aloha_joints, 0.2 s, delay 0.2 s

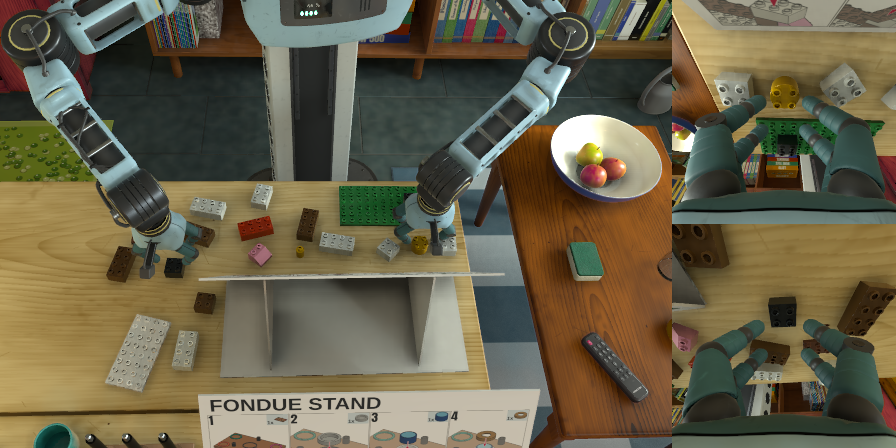R joints 59 73 -75 102 87 -86 135, 398 -358 50, -20 6 -98, -29 -96 0, 39, tips 18 -28 131, 19 28 131, -19 28 131, -19 -28 131. L joints 79 27 -99 87 -90 84 -41, 442 100 35, -21 4 -98, -19 -98 0, 36, tips 19 26 131, 19 -26 131, -19 -26 131, -19 26 131. Torso joints 656. Base. Camera 1024 -238 1001, -54 16 -83, 23 97 4
[1.378, 0.477, -1.723, 1.520, -1.573, 1.459, -0.713, 0.33, 0.019, 0.026, 0.131, 0.019, -0.026, 0.131, -0.019, -0.026, 0.131, -0.019, 0.026, 0.131, 1.034, 1.272, -1.303, 1.776, 1.515, -1.505, 2.353, 0.35, 0.018, -0.028, 0.131, 0.019, 0.028, 0.131, -0.019, 0.028, 0.131, -0.019, -0.028, 0.131, 0.656, 0.000, 0.000, 0.000]

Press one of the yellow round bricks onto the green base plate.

[1.362, 0.468, -1.732, 1.504, -1.586, 1.441, -0.718, 0.24, 0.019, 0.021, 0.131, 0.019, -0.021, 0.131, -0.019, -0.021, 0.131, -0.019, 0.021, 0.131, 1.034, 1.272, -1.303, 1.776, 1.515, -1.505, 2.353, 0.36, 0.018, -0.028, 0.131, 0.019, 0.028, 0.131, -0.019, 0.028, 0.131, -0.019, -0.028, 0.131, 0.656, 0.000, 0.000, 0.000]
